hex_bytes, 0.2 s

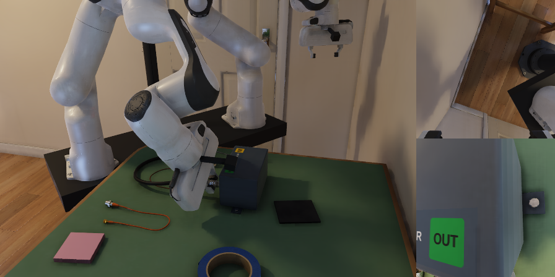R -12 450 700, 48 83 27, -28 44 -86, 19. L 444 289 1338, 1 99 -16, -100 0 -5, 80. Camera 495, -2 43 90, 100 4 0

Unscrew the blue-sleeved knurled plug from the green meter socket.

7FD7FB80D4517FD68FFEF801801800800800800000
